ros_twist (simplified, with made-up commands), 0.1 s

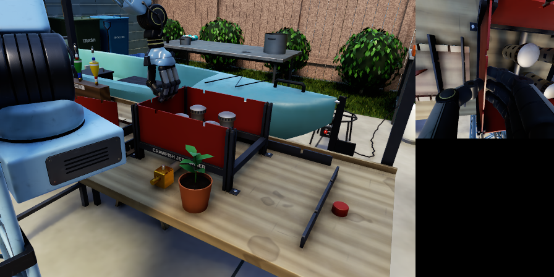R 570 280 208, 3 -14 -99, 24 -96 14, 1, tips 0 -14 175, 30 10 178, 0 10 178, -30 10 178. Base. Camera -96 -614 544, 65 63 -42, 71 -71 3

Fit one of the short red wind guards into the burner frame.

twist: {linear: {x: 0.000, y: 0.000, z: 0.000}, angular: {x: 0.00, y: 0.00, z: 0.00}}
gripper: {position: 0.002}
thumb: {thumb_x: 0.000, thumb_y: 0.000, thumb_z: 0.000}
index: {index_x: 0.000, index_y: 0.013, index_z: 0.002}
middle: {middle_x: 0.000, middle_y: 0.014, middle_z: 0.002}
ring: {ring_x: 0.000, ring_y: 0.014, ring_z: 0.002}
cmd_vel: {linear: {x: 0.000, y: 0.000}, angular: {z: 0.00}}
